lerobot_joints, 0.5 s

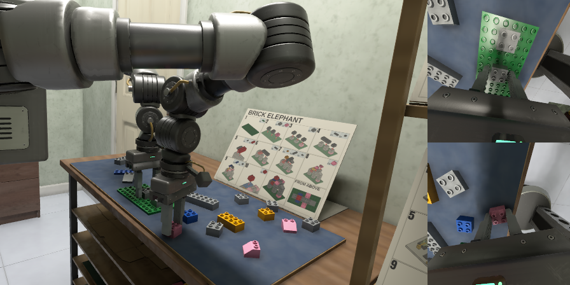R joints 99 33 -119 136 -67 -11 75, 363 -232 810, 0 0 -100, -92 -40 0, 31. L joints 98 -7 -111 106 -67 1 -65, 399 -26 814, 1 0 -100, -100 -6 -1, 41. Torso joints 665. Base. Camera 44 -755 1127, 61 77 -19, 79 -61 8
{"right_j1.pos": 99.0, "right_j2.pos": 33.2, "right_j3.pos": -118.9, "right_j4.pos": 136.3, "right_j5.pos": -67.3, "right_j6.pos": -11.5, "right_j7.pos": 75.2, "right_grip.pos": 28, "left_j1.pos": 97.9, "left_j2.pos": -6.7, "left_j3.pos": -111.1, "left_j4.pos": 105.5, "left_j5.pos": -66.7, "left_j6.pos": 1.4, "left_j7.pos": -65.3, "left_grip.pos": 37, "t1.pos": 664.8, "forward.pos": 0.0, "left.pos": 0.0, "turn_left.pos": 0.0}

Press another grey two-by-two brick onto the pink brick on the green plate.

{"right_j1.pos": 101.7, "right_j2.pos": 32.1, "right_j3.pos": -118.9, "right_j4.pos": 137.4, "right_j5.pos": -67.0, "right_j6.pos": -9.3, "right_j7.pos": 78.5, "right_grip.pos": 0, "left_j1.pos": 101.6, "left_j2.pos": -3.2, "left_j3.pos": -108.7, "left_j4.pos": 109.2, "left_j5.pos": -67.9, "left_j6.pos": 4.2, "left_j7.pos": -65.7, "left_grip.pos": 37, "t1.pos": 664.8, "forward.pos": 0.1, "left.pos": 0.0, "turn_left.pos": 0.0}
